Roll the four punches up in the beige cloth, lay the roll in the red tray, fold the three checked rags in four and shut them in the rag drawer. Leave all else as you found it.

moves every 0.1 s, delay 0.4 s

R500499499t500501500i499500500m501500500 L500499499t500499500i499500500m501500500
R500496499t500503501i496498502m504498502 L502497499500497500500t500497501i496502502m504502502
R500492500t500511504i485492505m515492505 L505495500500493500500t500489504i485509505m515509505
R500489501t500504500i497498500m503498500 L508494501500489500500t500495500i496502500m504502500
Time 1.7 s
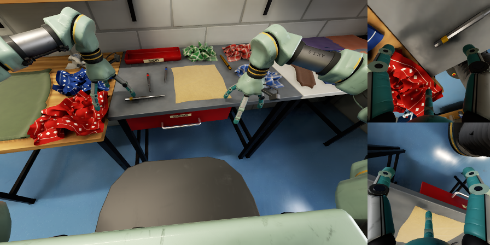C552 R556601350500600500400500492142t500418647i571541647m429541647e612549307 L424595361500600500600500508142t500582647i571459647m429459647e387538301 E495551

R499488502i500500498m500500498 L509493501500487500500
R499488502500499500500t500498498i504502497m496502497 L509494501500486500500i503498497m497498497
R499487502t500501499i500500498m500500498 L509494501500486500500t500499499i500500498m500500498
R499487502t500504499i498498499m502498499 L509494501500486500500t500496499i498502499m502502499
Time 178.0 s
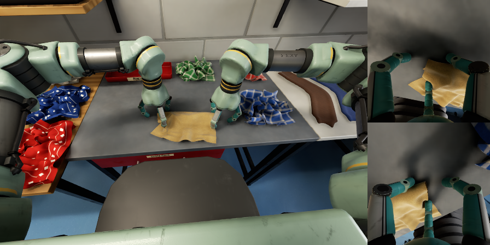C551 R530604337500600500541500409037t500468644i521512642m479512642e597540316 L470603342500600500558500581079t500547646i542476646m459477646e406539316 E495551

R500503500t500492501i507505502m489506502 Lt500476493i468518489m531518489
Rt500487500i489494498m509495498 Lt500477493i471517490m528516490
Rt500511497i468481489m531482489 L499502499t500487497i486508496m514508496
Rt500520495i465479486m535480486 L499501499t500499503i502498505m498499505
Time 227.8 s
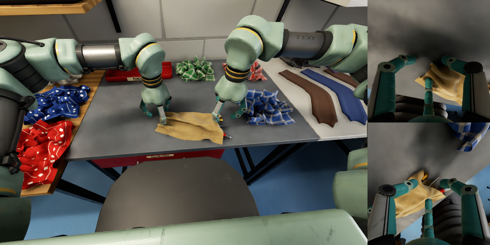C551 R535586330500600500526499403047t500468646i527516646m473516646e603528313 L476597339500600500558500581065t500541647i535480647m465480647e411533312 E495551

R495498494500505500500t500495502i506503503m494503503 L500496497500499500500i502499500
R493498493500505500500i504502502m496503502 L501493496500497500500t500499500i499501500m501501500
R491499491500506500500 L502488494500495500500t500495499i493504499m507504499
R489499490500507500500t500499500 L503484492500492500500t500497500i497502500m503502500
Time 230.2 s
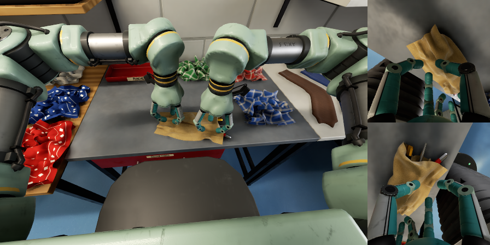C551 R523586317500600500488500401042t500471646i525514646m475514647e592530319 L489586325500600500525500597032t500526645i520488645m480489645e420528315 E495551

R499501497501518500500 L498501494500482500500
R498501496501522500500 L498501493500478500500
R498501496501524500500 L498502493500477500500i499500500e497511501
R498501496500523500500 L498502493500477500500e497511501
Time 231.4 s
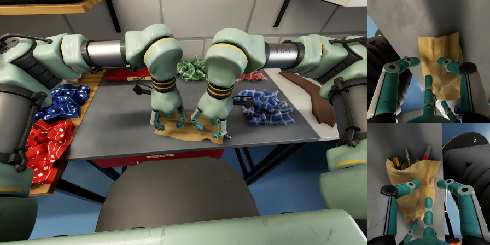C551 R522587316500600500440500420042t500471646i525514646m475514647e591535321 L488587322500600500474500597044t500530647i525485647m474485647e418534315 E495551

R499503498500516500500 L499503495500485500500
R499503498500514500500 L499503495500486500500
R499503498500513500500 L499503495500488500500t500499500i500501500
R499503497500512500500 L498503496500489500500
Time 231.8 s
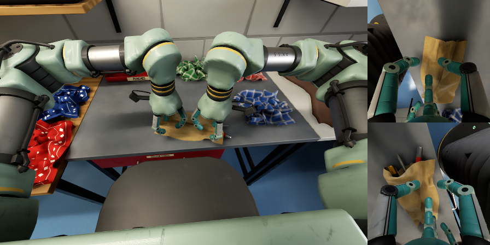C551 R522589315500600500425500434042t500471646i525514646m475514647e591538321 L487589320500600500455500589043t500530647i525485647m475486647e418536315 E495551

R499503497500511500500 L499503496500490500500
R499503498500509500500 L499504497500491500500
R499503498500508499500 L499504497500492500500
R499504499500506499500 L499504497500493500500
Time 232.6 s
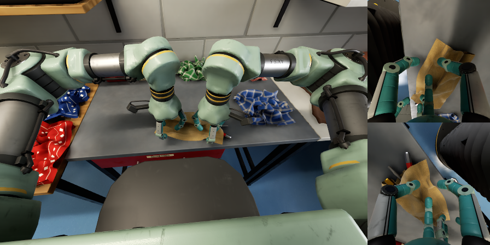C551 R521591314500600500410500457042t500471646i525514646m475514647e590542322 L487592318500600500434500575042t500529647i526486647m475486647e417541316 E495551

R500504499 L500504499
R500504499 L500504499
R500505499 L499505499
R499505499 L499505499
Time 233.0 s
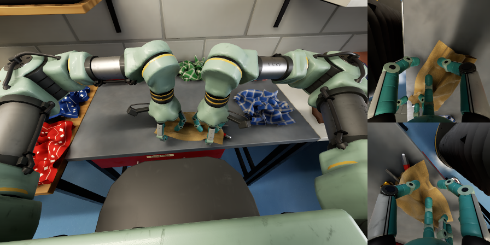C551 R521593314500600500408500460042t500471646i525514646m475514647e590543322 L487593318500600500431500572042t500529647i526486647m475486647e417542316 E495551

R499505499 L499505499
R499505499 L500505499
R500505499 L500505499
R500506499 L500506499
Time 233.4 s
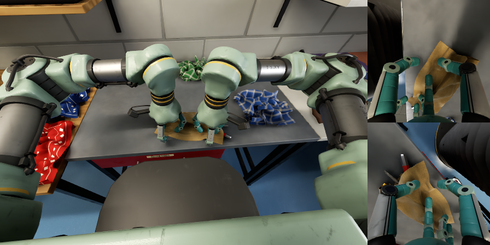C551 R521595314500600500408500460042t500471646i525514646m475514647e590544322 L487595318500600500431500572042t500529647i526486647m475486647e417543316 E495551

R500504499
L500502499
hold
Rt500500501
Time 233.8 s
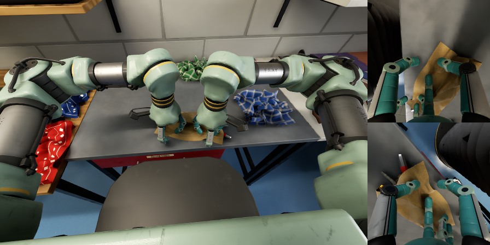C551 R521597314500600500408500460042t500471646i525514646m475514647e590546322 L487597318500600500431500572042t500529647i526486647m475486647e417545316 E495551

hold
hold
hold
R500500499 L500500499
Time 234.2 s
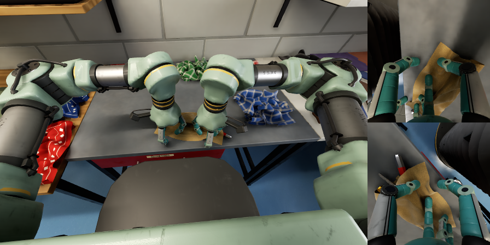C551 R521598314500600500408500460042t500471646i525514646m475514647e590546322 L487598318500600500431500572042t500529647i526486647m475486647e417545316 E495551

R500502499 L500501499
R500503499 L500502499
R500504499 L499503499
Lm499499500
R500504499500500500500
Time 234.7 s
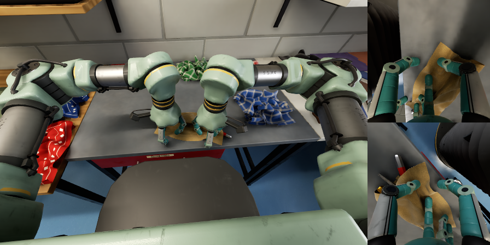C551 R521598314500600500408500460042t500471647i525514646m475514647e590546322 L487598318500600500431500572042t500529647i526486647m475486647e417545316 E495551

R499503499
hold
Rt500503499i497498499m503499499 L500503499t500497499i496502499m503502499
R500503499t500511496i488493495m512493495 Lt500489496i486508495m513508495
Rt500518493i479488490m521488490 Lt500482493i477513489m522513489
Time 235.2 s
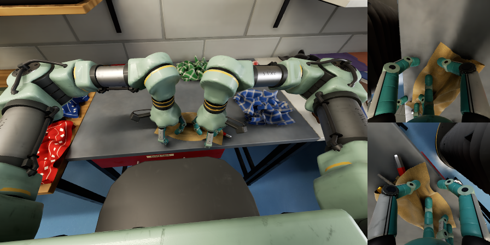C551 R515603317500600500408501461042t500471647i525514646m475514646e584552324 L481603320500600500431500572042t500529647i525485647m475486646e411551319 E495551

Rt500518493i478488489m522488489 Lt500481492i477514487m523513487
Rt500510497i488493495m512493495 Lt500490497i488507494m512507494
R500500498t500500501i500500502m500500502 L499500498t500500502i500500502m501500502
R499501499t500497503i502502504m498503504 L499502499t500503503i503497504m497497505
R499503499t500496503i503503504m496503504 L499504499t500503503i504497505m496497505
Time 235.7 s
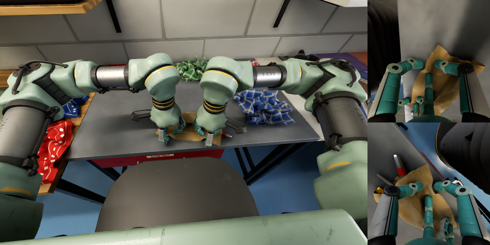C551 R516604317501600500408501461011t500485642i511506640m489506640e584552324 L481604320500600500431500572009t500515641i510494640m490494640e411551319 E495551

R500504499t500496504i504503504m496503504 L500505499t500503503i503497504m496497504
Li503498503
Rm496502503 L500505499m497498503
R500504499i504503503 L500504499t500505504i504497503m496497503
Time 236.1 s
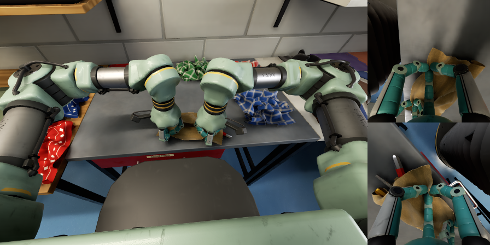C551 R521599314500600500408500461005t500488641i509504641m491505641e590547322 L487599318500600500431500572005t500512642i509496641m491495641e417546316 E495551

Rt500495504m496503503
R500503499t500492504i507504503m493504503 Lt500508503i507495503m493495503
Rt500488503i510506503m491506503 L499504499t500511503i509494503m490494503
Rt500487503i510506503m490506503 L499503499t500513503i510494503m490494503
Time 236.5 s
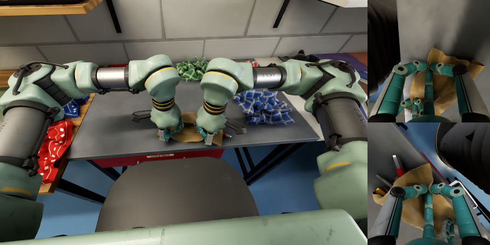C551 R516604317500600501408501461006t500489643i510505643m490506643e584552324 L481604321500600501431500572006t500511643i510495643m490495643e411551319 E495551

Rt500487503i510506503m490506503 Lt500512504i511493504m489494504
R500503499t500488504i510506504m490506504 Lt500512504i511494504m490494504
Rt500488504i511507504m489507504 Lt500512504i511493504m490493504
R500503499t500487504i511507504m489507504 Lt500513504i511493503m489492504
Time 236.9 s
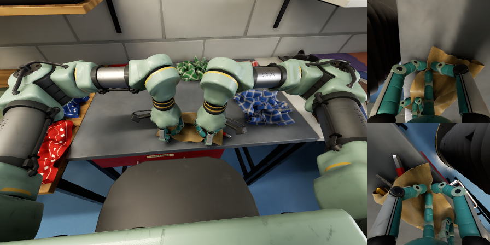C551 R515604317500600500408500461015t500484643i514508644m486508644e584552324 L481604321500600500431500572015t500516643i513492644m486492644e411551319 E495551

Rt500496502i502502502m497503502 L499504499t500504502i502499501m498498501
R501503499t500505499i491495497m509496497 Lt500495499i492505497m507503497
Rt500515494i480489490m519490490 L499504499t500487496i482510492m517509492
Rt500521490i474484483m526486484 L500503499t500481491i475515485m524513485
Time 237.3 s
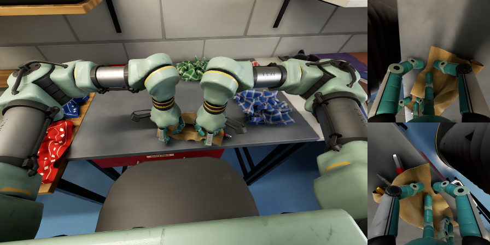C551 R515604317500600500408500461025t500479645i518510645m482509645e584552324 L481604320500600500431500572025t500521645i518489645m482491645e411551319 E495551

Rt500518491i478487484m522488485 Lt500483491i477513484m522512485
Rt500510495i485492490m515493491 L500501498t500490495i485508491m515507491
R499501498t500507498i489495494m511496495 Lt500494498i491505496m510503496
R499502499t500504499i492496496m508497497 L499502499t500497499i494503498m506501498
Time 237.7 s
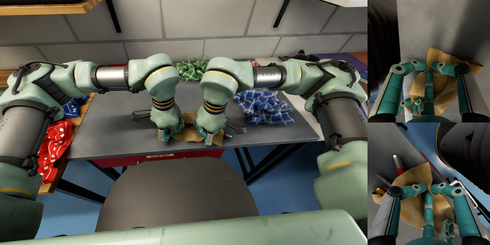C551 R516605317500600500408500461001t500490641i507503640m492502640e584553324 L481604320500600500431500572001t500510641i507497640m493497640e411551319 E495551

Rt500502501i495498499m505499500 L499503499t500499501i497501500m503500500
Rt500499502i498500501m502501501 Lt500502502i499499501m501498501
Rt500497502i500501501m500502501 Lt500503503i501499502m499497502
Rt500496503i500501502m499503502 L500504499t500504503i502498502m498497502
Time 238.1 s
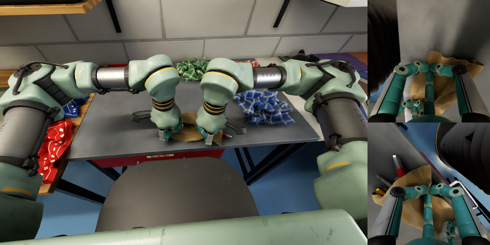C551 R521599314500600500408500461001t500490642i508503641m493502641e590547322 L487599318500600500431500572001t500510641i507497641m493498641e417546316 E495551

Ri501501502m498503502 Li501499502m499498502
Rt500495503i503503502m497504502 L500504499i502499502m498498502
Ri503503502m497503503 L500503499t500500501i497502499m503501499
Rt500501500i495498498m505498498 Lt500494498i490505494m510505494
R500503499t500506498i488494494m512494494 Lt500491496i487507491m513507492
Rt500508497i486493492m513493493 Lt500492497i488507492m512506493
Rt500513493i480489485m520490486 Lt500487493i481511486m519510487
Rt500517490i476487481m523488482 Lt500483489i476514480m524513481
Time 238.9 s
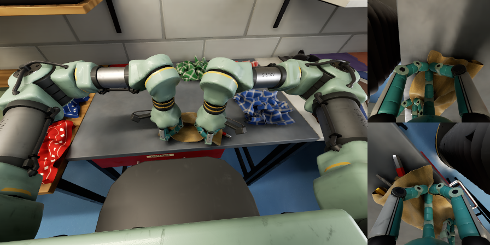C551 R515604317500600500408500461003t500490643i508504643m492504643e584552324 L481604321500600500431500572001t500509642i507496643m493497642e411551319 E495551

R500502499t500519488i473486478m525487479 Lt500482489i475514479m525513480
Rm525487479 Li474515479
R500503499 Lm524512480
Rt500518488i473485477 L499504499t500482488
hold
L499503499
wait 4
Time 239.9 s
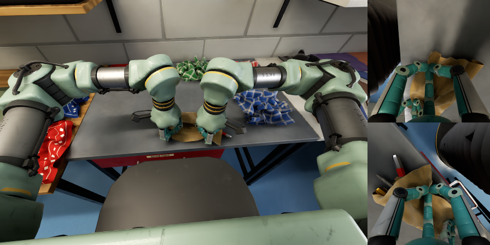C551 R516604317500600500408500461000t500493642i507504643m494501642e584552324 L481604320500600500431500572000t500508642i507496643m494498642e411551319 E495551

R499497499 L499498499
R499491500 L499492499
R499486501 L499488500t500481488
R500482502 L500484501i475515478m525512479
R500481502 L500482502500500501500
R500481504 L501481503i475516478
R500479507 L500478506500499500500i475516478
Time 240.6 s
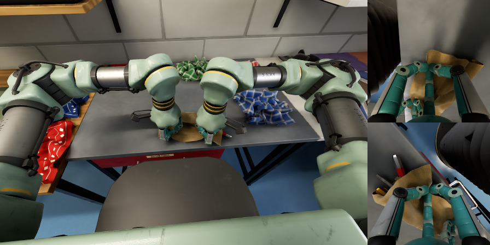C551 R515603317500600500408500461000t500493642i507504643m494501642e584551324 L481603320500600500431500572000t500508642i506496643m494499642e411550319 E495551

R500476510 L500476509500498500500
R500472515500499500500 L500472514500497500500
R500470519500498500500 L500470518500496500500
R500471523500498500500 L500471522500495500500
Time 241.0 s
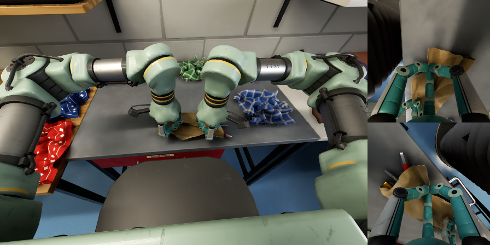C551 R521592316500600500408500461000t500493642i507504643m494501642e590542322 L487593319499600500431500572000t500508643i506495643m494500642e418540316 E495551

R500473525500498500500 L500473523500495500500
R500477527500498500500 L500478525500496500500
R500481529500497500500 L500481527500496500500
R500484532 L500484530501496500500
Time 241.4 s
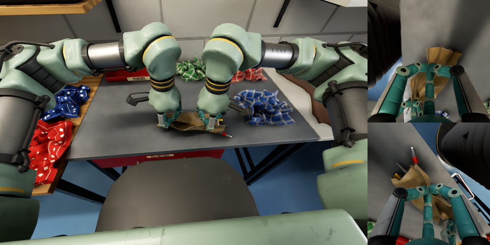C551 R521584321500600500409500459000t500493642i507504643m494501642e590535321 L487584324500600500428500569000t500508643i505495643m494500642e419534315 E495551

R500487534501498500500 L500486532501496500500
R500490536501498500500 L500489533501496500500
R501492536501498500500 L499493533501496500500
R501496537501498500500 L499496534501496500500
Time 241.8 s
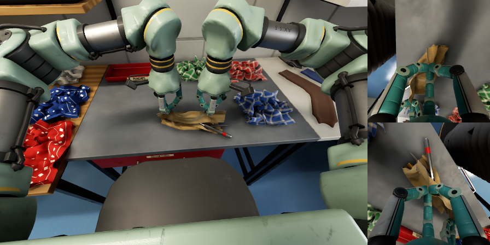C551 R522577330500600499410500457000t500493642i507504643m494501642e589529320 L487577332500600499425500566000t500508643i505495643m494500642e421528315 E495551

R500500537501498500500 L499500534501496500500
R500504537501498500500 L500504534500496500500
R500508537500498500500 L500508534500496500500t500480487
R500512538500498500500 L500513534500496500500
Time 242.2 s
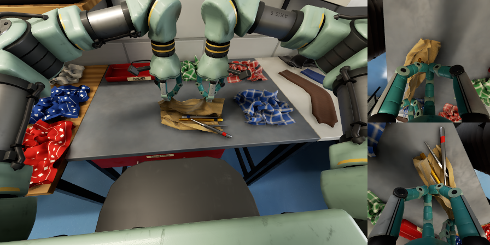C551 R522574342500600499411500455000t500493642i507504643m494501642e587526321 L487574343499600499422500562000t500508643i505495643m494500642e425525315 E495551

R500514536500498500500 L499515532501496500500
R500511526 L499511523m526512479
L499505512501498500500
hold
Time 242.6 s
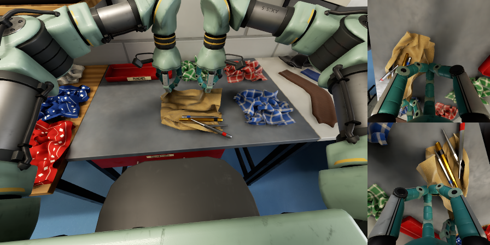C551 R522576355500600499412500453000t500493642i507504643m494501642e582526322 L487576355499600499419500559000t500508643i505495643m494500642e431526317 E495551

hold
R500498499501500500500
hold
hold
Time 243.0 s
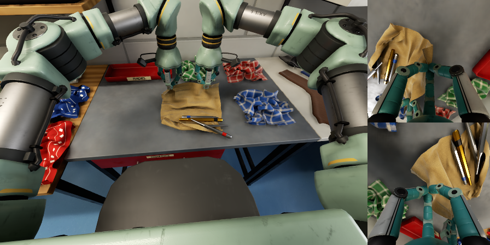C552 R522579363500600499413500452000t500493642i507504643m494501642e579528323 L487579362499600499417500556000t500508643i505495643m494500642e434528317 E495551

R499499499
hold
hold
hold
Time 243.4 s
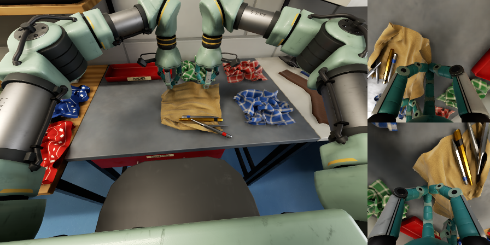C551 R522579363500600500413500452000t500493642i507504643m494501642e580528323 L487579363499600500417500556000t500508643i505495643m494500642e434528317 E495551

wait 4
R500507507501500500500 L499507508501499500500
R500515516502499500500 L499515516502498499500
R500521522503499500500 L500521522503497499500
R500522523504499500500 L500522523504497499500
R500520521504499500500 L500519521504497500500
